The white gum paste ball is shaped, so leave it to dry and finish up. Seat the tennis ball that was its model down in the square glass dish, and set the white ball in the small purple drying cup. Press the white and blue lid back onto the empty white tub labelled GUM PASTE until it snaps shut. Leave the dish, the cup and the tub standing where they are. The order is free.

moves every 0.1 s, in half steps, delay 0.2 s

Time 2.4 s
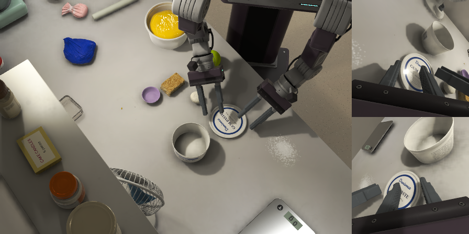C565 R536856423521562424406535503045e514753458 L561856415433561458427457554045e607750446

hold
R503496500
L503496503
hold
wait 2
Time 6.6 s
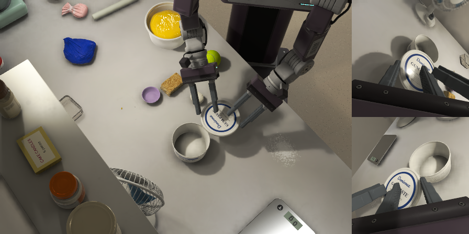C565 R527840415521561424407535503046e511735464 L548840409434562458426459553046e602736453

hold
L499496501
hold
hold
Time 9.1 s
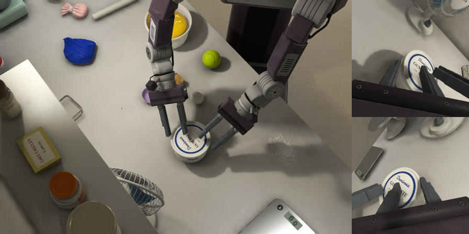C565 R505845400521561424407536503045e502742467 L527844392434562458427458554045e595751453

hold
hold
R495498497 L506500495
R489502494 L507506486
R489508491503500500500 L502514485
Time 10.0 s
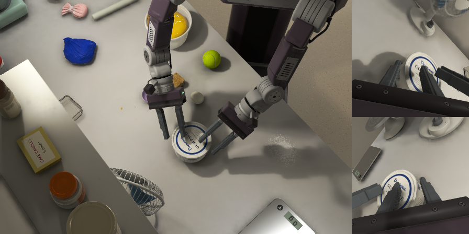C565 R503847397521562425407536503045e502745467 L527847389434562458427458554045e596755452

R503512503 L503512503
R501512501
hold
hold
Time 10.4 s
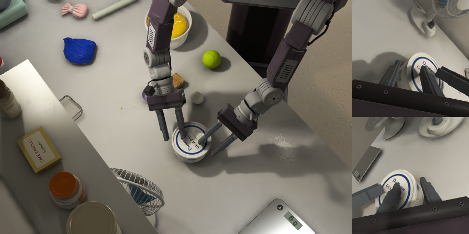C565 R503848397521561424407536503045e501747466 L527849389433561457427457554046e595758452

R501478504501500501500 L507476505
R502448511501498501503 L514446507499500499503
R507436529498492504503 L524428509493506498500
R515450551498484510507 L537436515489514494508
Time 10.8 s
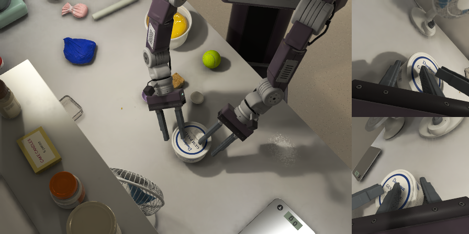C565 R503848397522561424407537503045e501746467 L528848389433561457427457553045e596757452

R523476565498476513500 L547452517485522489500
R528498571498472515509 L551468516482526486505
R528510574497470518500 L554478513480528486500
R529514575497468518504 L556480515480528486505
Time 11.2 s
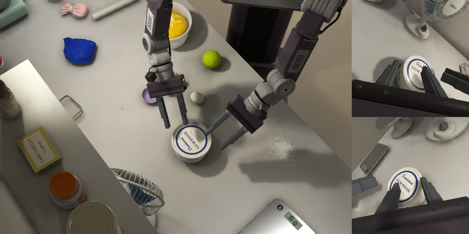C565 R505838406525562426405531493052e500735472 L534836391432560458430464562053e600743451

R529514578498466515500 L557480516480528486500
R531512580498468515505 L557480516481528485505
R531512580497468518500 L557482516481526485500
R529514578497468518504 L554484516482526486500
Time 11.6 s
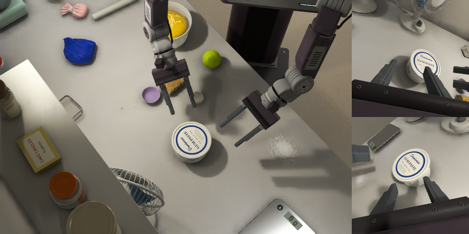C565 R511841421533564431406519472061e496734476 L545832394431562463441481579063e607735450

R527514575499468517500 L543486513485522489500
R525512571498472515500 L531488508491516492500
R522510558498478513500 L518494505495508497500
R517506541499482508500 L508496503499502499503
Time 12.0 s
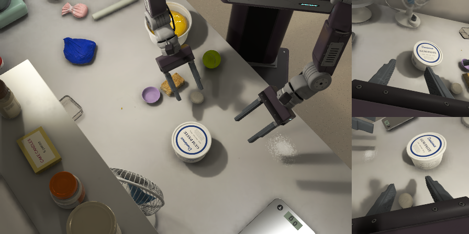C565 R516844437539568438412507452070e491734481 L555828396430564467455497589068e614730450

R510504523
R505500509501496501503 L501498501500500500500
hold
hold
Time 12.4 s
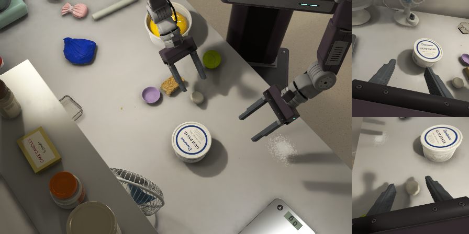C565 R519845445542570442419500442070e489734484 L557828397431564468458500591069e615729450

hold
hold
hold
R509524492500500500491
R514548482500500500484
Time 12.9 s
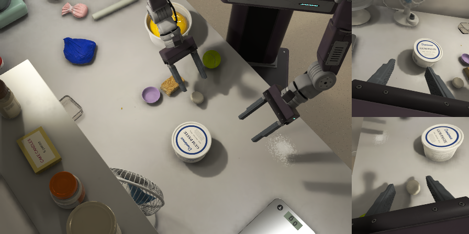C565 R519845445542570442419501441073e489734484 L557828397431564468458500591071e615729450

R518556478
R515550481499502501497
R512542487
R509530492
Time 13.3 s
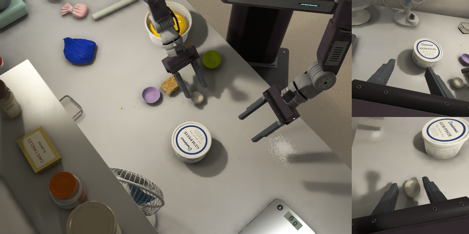C565 R522855442543570442419501441054e489742479 L557828397431564468458500591071e615729450

R506516498
hold
hold
R501498501500500500485
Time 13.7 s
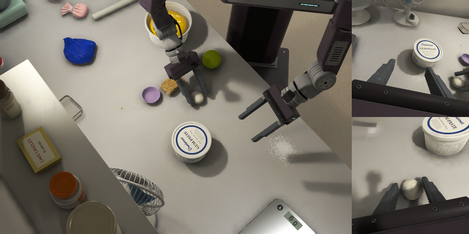C565 R523860440542570442419500442054e490749476 L557828397431564468458500591071e615729450

hold
hold
hold
hold
hold
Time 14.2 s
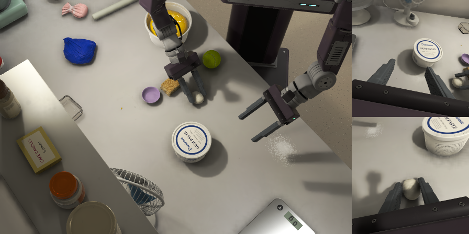C565 R523860440542570442419500442039e490750476 L557828397431564468458500591071e615729450

R500470500
R493444501
R474432501499508501500
R454438503499516501500
R433454503497524500500
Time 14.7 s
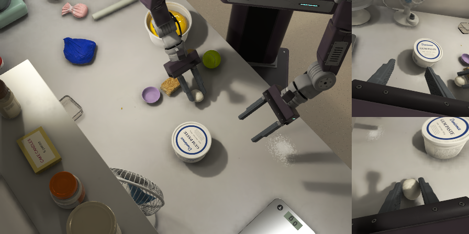C565 R522855440542570442419500442039e491744477 L557828397431564468458500591071e615729450

R422474502497530500500
R430486503499528499500
R448492501499522499500
R472494501
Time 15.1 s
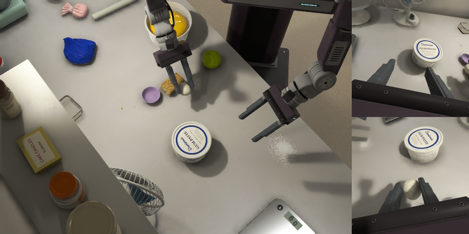C565 R510846440532569435410499456039e488735485 L557828397430564468458500591071e615729450

R491496502499504501500
R501498501
hold
hold
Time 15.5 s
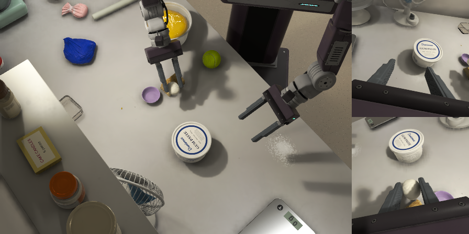C565 R502845441525568432406500465039e486734488 L557828397431564468458500591071e615729450

R471504504500506500500
R440510505499512499500
R417516506499518499500
R412522506499520499500
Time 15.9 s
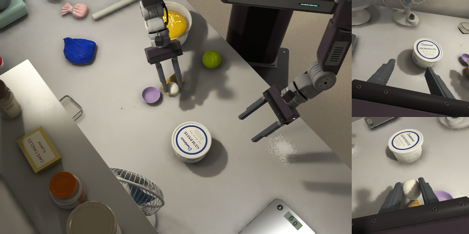C565 R500845441524568431406499466039e485735489 L557828397431564468458500591071e615729450

R439536506500514500500
R471546504
R493542501
R499530501500502503514
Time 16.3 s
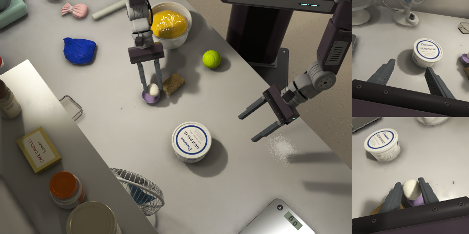C565 R484851442518567428403501477039e480741494 L557828397431564468458500591071e615729450

R501516501
R503504503500500500500
hold
hold
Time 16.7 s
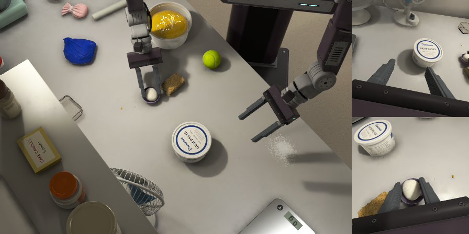C565 R483858442516567428402500478053e478748494 L557828397431564468458500591071e615729450

hold
R502468506
R508442515500498500505
R527438527501488501500
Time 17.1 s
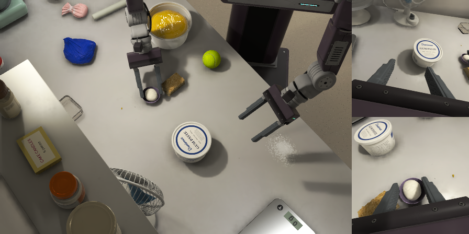C565 R483858442517568428403501478053e478748494 L557828397431564468458500591071e615729450

R549452540503476503512
R568468549504466504500
R577482554505462503506
R580488557504460502500
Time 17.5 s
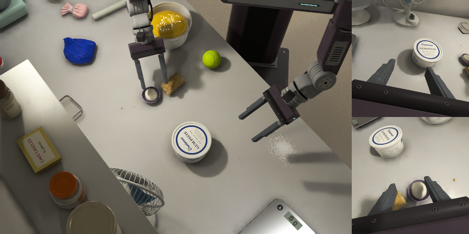C565 R488847447521569430405499470065e480737497 L557828397430564468458500591071e615729450

R581488559504460502506
R581488559505458503500
R581488559505458503506
R581488559505460503500
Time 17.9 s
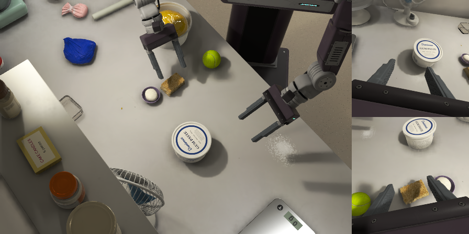C565 R505844459538572442418498443077e482730500 L557828397431564468458500591071e615729450

R580490560505460503506
R579490559505460503500
R574490557505462503500
R561490548504468502500
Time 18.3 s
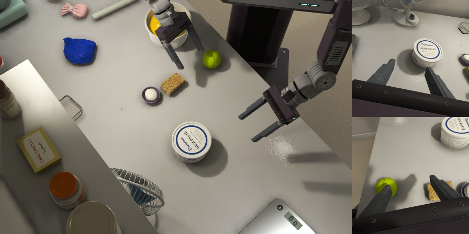C565 R519842469549575455434498425089e484727499 L557828397431564468458500591071e615729450

R543492534503478500500
R524496518503488500500
R512498508503494500503
hold
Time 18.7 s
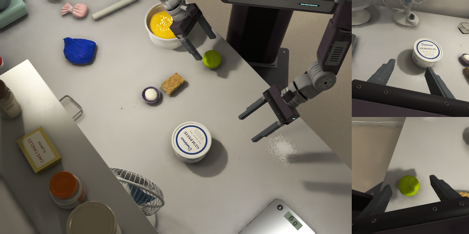C565 R531840478556577468451499413089e486725497 L557828397431564468458500591071e615729450

hold
hold
hold
hold
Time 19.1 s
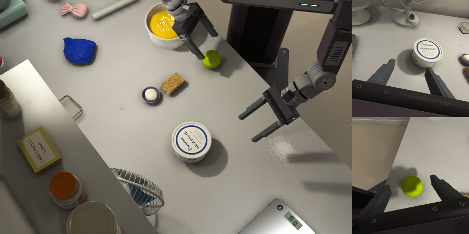C565 R532840479556577470454500411092e487724496 L557828397431564468458500591071e615729450

hold
R511526498499500499495
R522554494499500499491
R525566492
R522560491500500500497
R517548495
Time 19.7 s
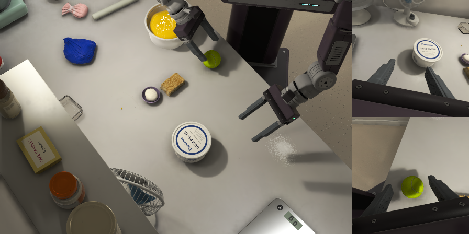C565 R534846478557576470454500411083e485731493 L558828397431564468458500591071e615729450

R511534498
R507518499
hold
hold
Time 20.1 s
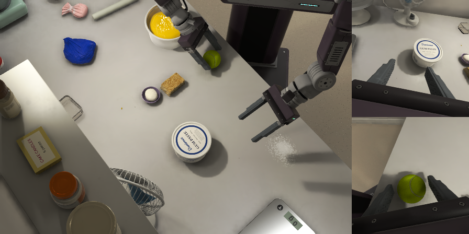C565 R538856477558576470454500411080e483744488 L557828397431564468458500591071e615729450

R500498500500502503472
R501498501
R501498501500500500500
hold
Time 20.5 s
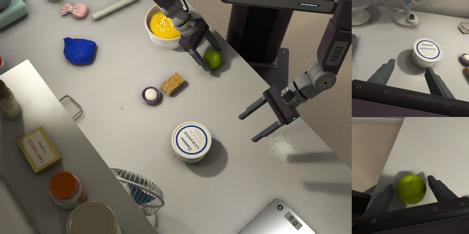C565 R538857476557576470453500411080e483745487 L557828397431564468458500591071e615729450

R501498501
hold
hold
hold
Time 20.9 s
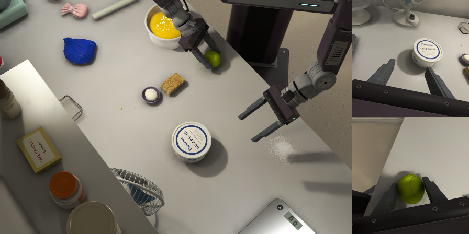C565 R538857476557576470453500412057e483745487 L557828397431564468458500591071e615729450

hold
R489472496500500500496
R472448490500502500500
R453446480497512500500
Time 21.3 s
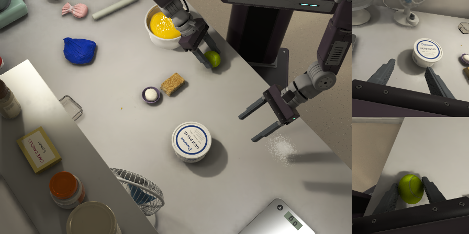C565 R538857476557576470453500411055e483744487 L557828397431564468458500591071e615729450

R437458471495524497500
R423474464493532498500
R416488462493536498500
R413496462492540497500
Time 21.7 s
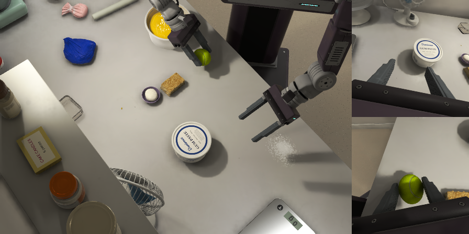C565 R524847470552575460441498419054e483732495 L557828397430564468458500591071e615729450

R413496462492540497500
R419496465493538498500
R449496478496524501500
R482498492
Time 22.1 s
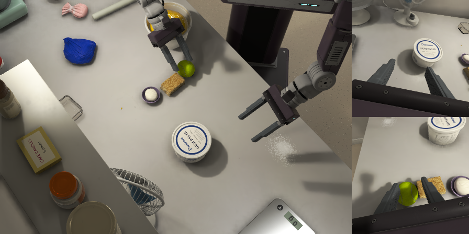C565 R508846463543572445423497436051e480733501 L557828397431564468458500591071e615729450

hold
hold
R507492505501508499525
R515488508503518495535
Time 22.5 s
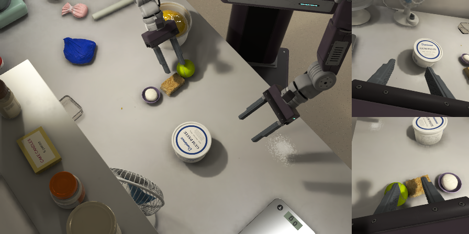C565 R504846461538572442419496442051e480734502 L557828397431564468458500591071e615729450

R529488515504524496500
R540496518506526498500
R543514518508528501500
R539534517511526504497
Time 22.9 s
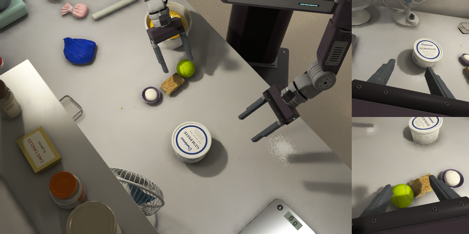C565 R507845463532572439412499452086e480732503 L557828397431564468458500591071e615729450

R523544511512522505500
R508544506512518505495
R501538504
R503528503
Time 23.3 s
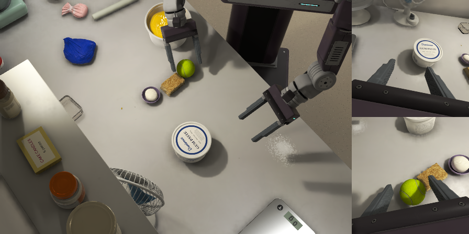C565 R513853466519578440405500470080e479741498 L557828397431564468458500591071e615729450

R501516501
R501504501
R501498501500502500500
R501498501500502500471
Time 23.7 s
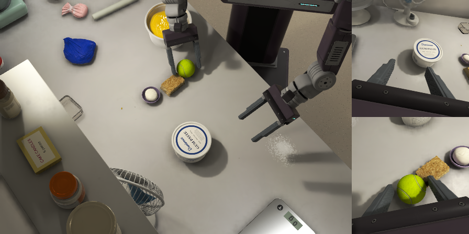C565 R513857466518579441404500471080e478745497 L557828397431564468458500591071e615729450

hold
hold
hold
hold
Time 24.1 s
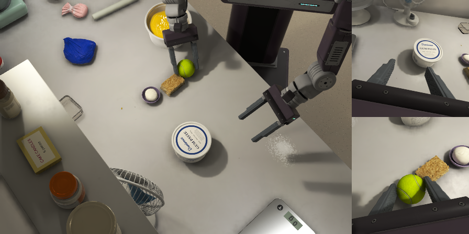C565 R513857466517579441404500472062e478745497 L557828397431564468458500591071e615729450

hold
hold
hold
hold
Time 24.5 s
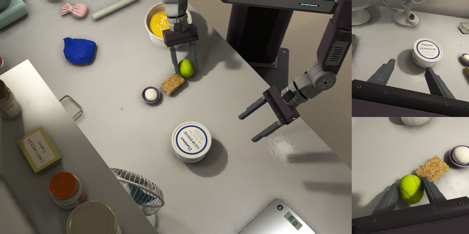C565 R513857466517579441404500472055e478745497 L557828397431564468458500591071e615729450

R499466501490500498496
R489436496480500496500
R461430486478508496500
R432444475480516496500
R409466463485522498500
